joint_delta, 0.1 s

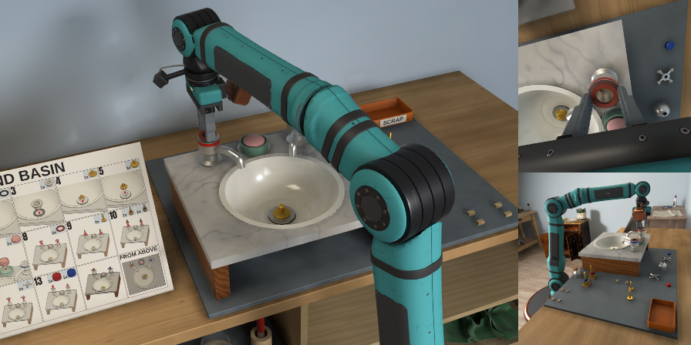R joints -22 6 82 0 92 105, 668 242 206, 0 0 -100, 99 11 0, 38. Camera -496 402 924, 79 -18 -58, -25 -97 -3

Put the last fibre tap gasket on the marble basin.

R501500501500499500499
